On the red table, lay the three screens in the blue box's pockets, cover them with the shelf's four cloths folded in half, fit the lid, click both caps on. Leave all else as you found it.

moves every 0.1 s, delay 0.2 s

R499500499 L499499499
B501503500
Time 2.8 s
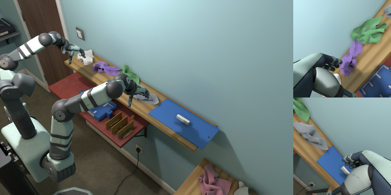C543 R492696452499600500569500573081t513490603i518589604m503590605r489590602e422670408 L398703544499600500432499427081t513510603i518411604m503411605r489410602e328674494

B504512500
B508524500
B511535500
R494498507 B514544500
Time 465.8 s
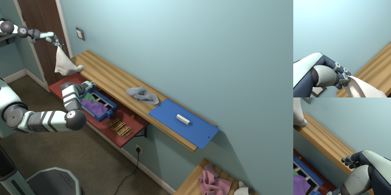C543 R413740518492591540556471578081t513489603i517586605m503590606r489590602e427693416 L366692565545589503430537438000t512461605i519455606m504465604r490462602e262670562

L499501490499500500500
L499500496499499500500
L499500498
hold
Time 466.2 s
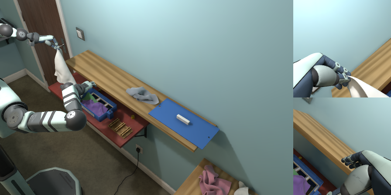C543 R413740518492591540556471578081t513489603i517586605m503590606r489590602e427693416 L367693559544590501431535437000t512461605i519455606m504465604r490462602e265667560

hold
hold
hold
L499500500
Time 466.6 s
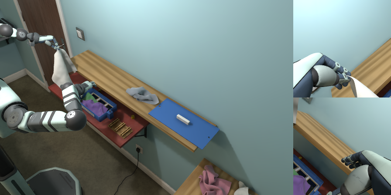C543 R413740518492591540556471578081t513489603i517586605m503590606r489590602e427693416 L367694559544590501431534436000t512461605i519455606m504465604r490462602e265666560

L499501501
hold
hold
hold
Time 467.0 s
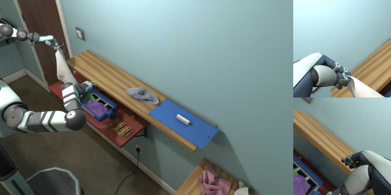C543 R413740518492591540556471578081t513489603i517586605m503590606r489590602e427693416 L367694559544590501431534436000t512461605i519455606m504465604r490462602e265667560

hold
hold
hold
hold
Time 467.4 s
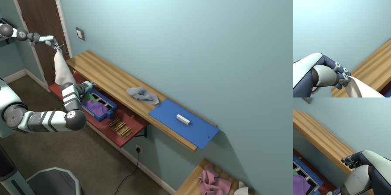C543 R413740518492591540556471578081t513489603i517586605m503590606r489590602e427693416 L367694559544590501431534436000t512461605i519455606m504465604r490462602e265667560

hold
hold
hold
hold
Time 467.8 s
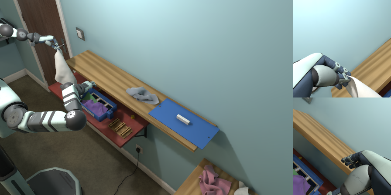C543 R413740518492591540556471578081t513489603i517586605m503590606r489590602e427693416 L367694559544590501431534436000t512461605i519455606m504465604r490462602e265667560

hold
hold
hold
hold
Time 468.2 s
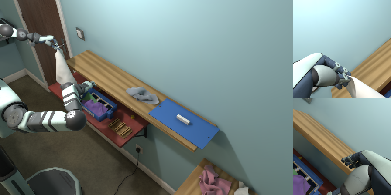C543 R413740518492591540556471578081t513489603i517586605m503590606r489590602e427693416 L367694559544590501431534436000t512461605i519455606m504465604r490462602e265667560

hold
hold
hold
hold
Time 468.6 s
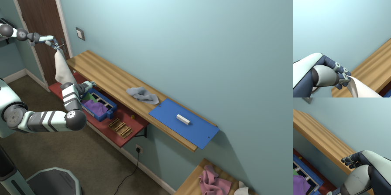C543 R413740518492591540556471578081t513489603i517586605m503590606r489590602e427693416 L367694559544590501431534436000t512461605i519455606m504465604r490462602e265667560

hold
hold
hold
hold
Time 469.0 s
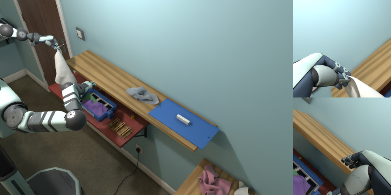C543 R413740518492591540556471578081t513489603i517586605m503590606r489590602e427693416 L367694559544590501431534436000t512461605i519455606m504465604r490462602e265667560

hold
hold
hold
hold
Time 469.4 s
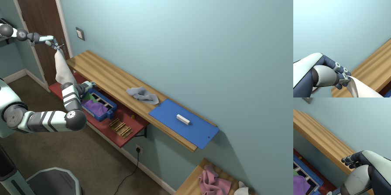C543 R413740518492591540556471578081t513489603i517586605m503590606r489590602e427693416 L367694559544590501431534436000t512461605i519455606m504465604r490462602e265667560

hold
hold
hold
hold
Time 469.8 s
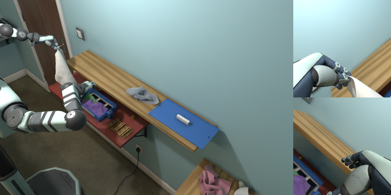C543 R413740518492591540556471578081t513489603i517586605m503590606r489590602e427693416 L367694559544590501431534436000t512461605i519455606m504465604r490462602e265667560

hold
hold
hold
hold
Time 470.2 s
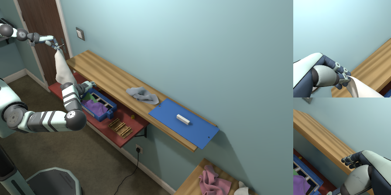C543 R413740518492591540556471578081t513489603i517586605m503590606r489590602e427693416 L367694559544590501431534436000t512461605i519455606m504465604r490462602e265667560

hold
hold
hold
hold
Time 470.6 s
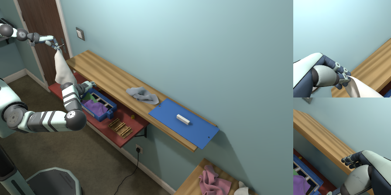C543 R413740518492591540556471578081t513489603i517586605m503590606r489590602e427693416 L367694559544590501431534436000t512461605i519455606m504465604r490462602e265667560

hold
hold
hold
hold
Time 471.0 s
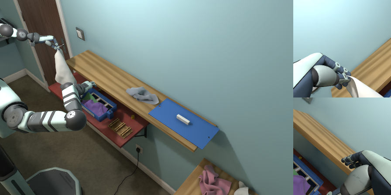C543 R413740518492591540556471578081t513489603i517586605m503590606r489590602e427693416 L367694559544590501431534436000t512461605i519455606m504465604r490462602e265667560

hold
hold
hold
hold
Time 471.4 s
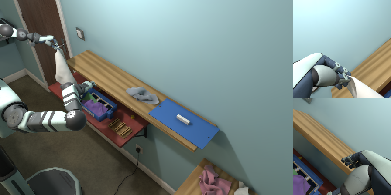C543 R413740518492591540556471578081t513489603i517586605m503590606r489590602e427693416 L367694559544590501431534436000t512461605i519455606m504465604r490462602e265667560

hold
hold
hold
hold
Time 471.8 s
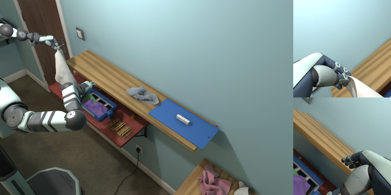C543 R413740518492591540556471578081t513489603i517586605m503590606r489590602e427693416 L367694559544590501431534436000t512461605i519455606m504465604r490462602e265667560

hold
hold
hold
hold
